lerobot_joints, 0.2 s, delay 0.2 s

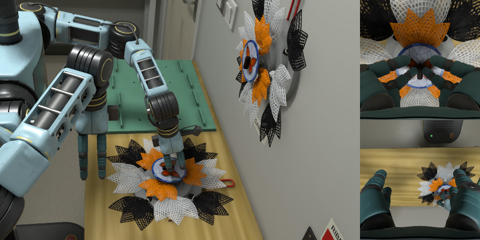R joints 3 99 38 143 -51 105 151, 248 -263 301, 0 0 -100, 0 100 0, 112, tips 19 -66 131, 19 66 131, -19 66 131, -19 -66 131. L joints 85 -4 -96 75 -107 81 -9, 479 -102 87, 24 0 -97, 1 -100 0, 28, tips 19 22 109, 19 -22 109, -19 -11 129, -19 11 129. Torso joints 686. Base. Camera 262 -923 926, 20 76 -62, 98 -16 11
{"right_j1.pos": 2.9, "right_j2.pos": 99.2, "right_j3.pos": 38.1, "right_j4.pos": 142.6, "right_j5.pos": -50.6, "right_j6.pos": 105.4, "right_j7.pos": 151.1, "right_grip.pos": 100, "right_thumb_x.pos": 18.6, "right_thumb_y.pos": -65.9, "right_thumb_z.pos": 131.2, "right_index_x.pos": 18.6, "right_index_y.pos": 65.7, "right_index_z.pos": 131.2, "right_middle_x.pos": -18.6, "right_middle_y.pos": 65.7, "right_middle_z.pos": 131.2, "right_ring_x.pos": -18.6, "right_ring_y.pos": -65.7, "right_ring_z.pos": 131.2, "left_j1.pos": 85.2, "left_j2.pos": -3.9, "left_j3.pos": -95.5, "left_j4.pos": 74.5, "left_j5.pos": -107.0, "left_j6.pos": 81.1, "left_j7.pos": -9.0, "left_grip.pos": 25, "left_thumb_x.pos": 18.6, "left_thumb_y.pos": 22.1, "left_thumb_z.pos": 109.2, "left_index_x.pos": 18.6, "left_index_y.pos": -21.7, "left_index_z.pos": 109.0, "left_middle_x.pos": -18.6, "left_middle_y.pos": -11.0, "left_middle_z.pos": 129.5, "left_ring_x.pos": -18.6, "left_ring_y.pos": 11.0, "left_ring_z.pos": 129.5, "t1.pos": 685.7, "forward.pos": 0.0, "left.pos": 0.0, "turn_left.pos": 0.0}

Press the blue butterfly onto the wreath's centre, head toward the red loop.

{"right_j1.pos": 3.0, "right_j2.pos": 99.3, "right_j3.pos": 38.2, "right_j4.pos": 142.5, "right_j5.pos": -50.3, "right_j6.pos": 105.5, "right_j7.pos": 151.1, "right_grip.pos": 100, "right_thumb_x.pos": 18.6, "right_thumb_y.pos": -65.8, "right_thumb_z.pos": 131.2, "right_index_x.pos": 18.6, "right_index_y.pos": 65.7, "right_index_z.pos": 131.2, "right_middle_x.pos": -18.6, "right_middle_y.pos": 65.7, "right_middle_z.pos": 131.2, "right_ring_x.pos": -18.6, "right_ring_y.pos": -65.7, "right_ring_z.pos": 131.2, "left_j1.pos": 85.4, "left_j2.pos": -3.8, "left_j3.pos": -95.6, "left_j4.pos": 75.1, "left_j5.pos": -107.1, "left_j6.pos": 81.3, "left_j7.pos": -8.5, "left_grip.pos": 25, "left_thumb_x.pos": 18.6, "left_thumb_y.pos": 21.9, "left_thumb_z.pos": 108.7, "left_index_x.pos": 18.6, "left_index_y.pos": -21.2, "left_index_z.pos": 108.5, "left_middle_x.pos": -18.6, "left_middle_y.pos": 2.3, "left_middle_z.pos": 124.3, "left_ring_x.pos": -18.6, "left_ring_y.pos": -2.3, "left_ring_z.pos": 124.1, "t1.pos": 685.0, "forward.pos": 0.0, "left.pos": -0.1, "turn_left.pos": 0.0}
